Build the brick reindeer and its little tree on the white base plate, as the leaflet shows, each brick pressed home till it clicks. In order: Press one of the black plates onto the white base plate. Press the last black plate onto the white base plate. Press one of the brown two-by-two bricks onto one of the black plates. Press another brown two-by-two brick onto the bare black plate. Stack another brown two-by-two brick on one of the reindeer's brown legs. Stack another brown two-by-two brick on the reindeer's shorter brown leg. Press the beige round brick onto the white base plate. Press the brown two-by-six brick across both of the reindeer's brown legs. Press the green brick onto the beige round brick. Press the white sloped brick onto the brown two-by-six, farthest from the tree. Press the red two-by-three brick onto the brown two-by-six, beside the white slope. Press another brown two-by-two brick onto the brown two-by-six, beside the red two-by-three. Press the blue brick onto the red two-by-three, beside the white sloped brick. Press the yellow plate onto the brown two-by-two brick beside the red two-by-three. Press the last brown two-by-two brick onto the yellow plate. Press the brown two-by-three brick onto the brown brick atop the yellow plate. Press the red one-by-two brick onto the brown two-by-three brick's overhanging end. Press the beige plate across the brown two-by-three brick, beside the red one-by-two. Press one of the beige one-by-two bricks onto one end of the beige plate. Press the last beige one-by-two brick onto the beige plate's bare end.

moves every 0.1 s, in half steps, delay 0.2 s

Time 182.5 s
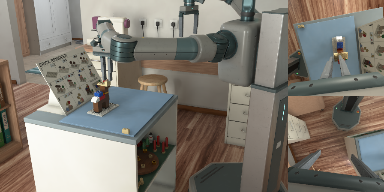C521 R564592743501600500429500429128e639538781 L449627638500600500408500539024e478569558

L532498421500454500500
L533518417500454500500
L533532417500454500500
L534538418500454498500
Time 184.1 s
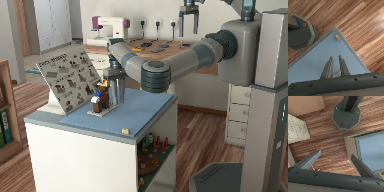C521 R564592743501600500429500429128e638538781 L468645589500600500424500435025e512588515

L528552432500454500500e564526464
L527550438500454500500e561526468
L521544449498460500500
L517536462500466500500
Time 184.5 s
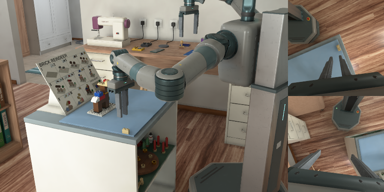C521 R564592743501600500429500429128e639538781 L472653578500600500442500419027e521591509

L510520478
L506508489500490500500
L504500497
hold
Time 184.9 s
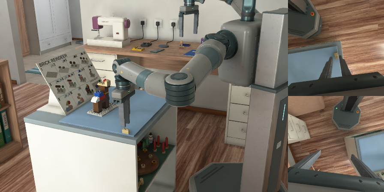C521 R564592743501600500429500429128e638538781 L475660571500600500460500408027e529594505

hold
L504514501
L506532501
L506540501500498500500
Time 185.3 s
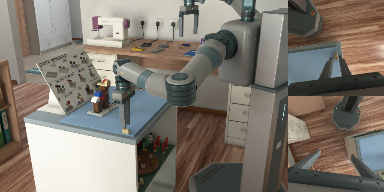C521 R564592743501600500429500429128e638538782 L475660570500600500461500408027e529594505

L504536499e496504503
L502522500
L502510500
hold
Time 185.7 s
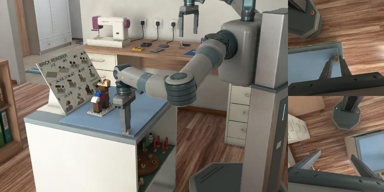C521 R564592743501600500429500429128e638538781 L475667570501600500462500408027e529594505

L504498499500500502474
L502498500
hold
hold
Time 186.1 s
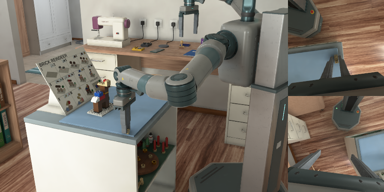C521 R564592743501600500429500429128e638538781 L475668570500600500462500408015e530594505

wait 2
L499476508500490500500
L493452518500478500500
L485428537500466500500e454490525
L475416553500458500500e437488534
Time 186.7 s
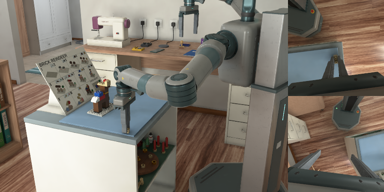C521 R564592743501600500429500429128e638538781 L475666571500600500464500407015e529594505

L466414569500454500500
L462416578500452500500
L460420583500452500500
L459424587500452500500
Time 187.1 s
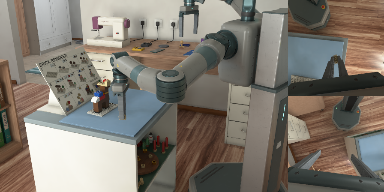C521 R564592743501600500429500429128e638538782 L469651582500600500491500400015e517591512

L460428589500452500500
L458432591500452500500
L456434592500452500500
L456438594500452500500
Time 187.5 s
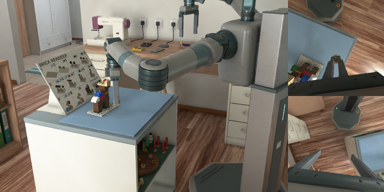C521 R564592743501600500429500429128e638538782 L463641594500600500516500401015e506585520

L455442596502452502500
L455444598500452502500
L453448598500452502500
L454452600500452502500e443448596
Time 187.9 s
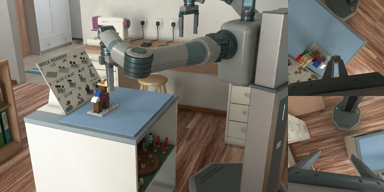C521 R564592743501600500429500429128e638538781 L455631610501600500543499410015e492578533

L452460601500452502500
L450468601500452502500
L453484598502452502500
L460504589502454502500
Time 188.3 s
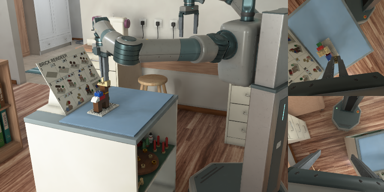C521 R564592743501600500429500429128e639538781 L446623627501600499567499425015e482570549

L469524565500458502500
L481536540500466502500
L493536518500478502500
L499526506
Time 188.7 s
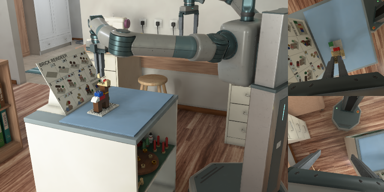C521 R564592743501600500429500429128e638538781 L439625641501600499584499445015e476565564

L502514500
hold
hold
hold
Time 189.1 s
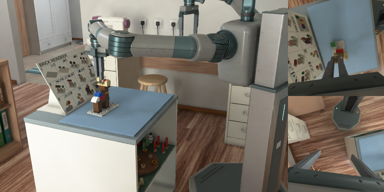C521 R564592743501600500429500429128e639538781 L438629642500600500587500451015e475567565

hold
L503502506
L502508510
L500510510
L501510504
L502508502
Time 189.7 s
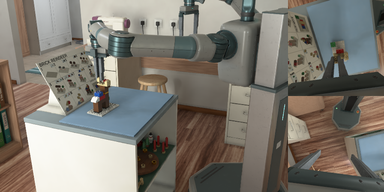C521 R564592743501600500429500429128e639538781 L438630643500600500587500451015e475567566

L502508500
L502508500
L502508500
L502508500
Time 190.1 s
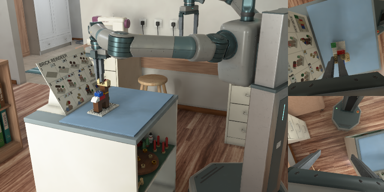C521 R564592743501600500429500429128e639538781 L438632644500600500587500451015e474568567

hold
hold
L504510499
L504514499
L504516499
